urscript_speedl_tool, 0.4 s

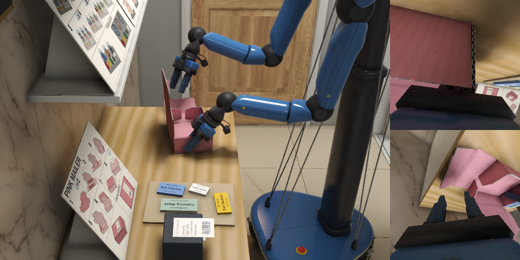R -64 956 1834, -36 86 -37, 71 -1 -71, 44. L -20 1036 1525, -62 77 -12, 18 0 -98, 13. Base. Camera 1061, 0 53 85, 100 -1 0

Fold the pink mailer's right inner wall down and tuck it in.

speedl(in_tool([0.048, -0.102, 0.005, 0.35, -0.39, 1.08]), a=5) # right
rq_move(135) # right
speedl(in_tool([0.000, 0.000, 0.000, 0.00, 0.00, 0.00]), a=5) # left
rq_move(230) # left
set_base([0.000, 0.000, 0.000])
